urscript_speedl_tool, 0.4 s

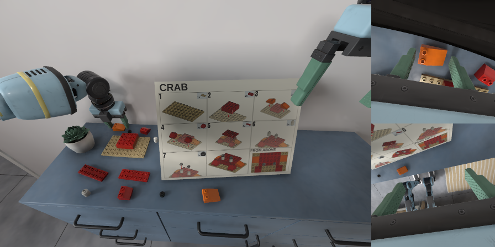R 256 129 203, 0 100 0, 100 0 -5, 110. L -289 413 432, 0 99 15, 100 0 -1, 61. Base. Camera 436, 0 68 73, 100 0 0

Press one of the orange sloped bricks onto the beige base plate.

speedl(in_tool([0.000, 0.000, 0.000, 0.00, 0.00, 0.00]), a=5) # right
rq_move(0) # right
speedl(in_tool([-0.002, 0.000, 0.018, 0.00, 0.00, 0.00]), a=5) # left
rq_move(113) # left
set_base([0.000, 0.000, 0.000])
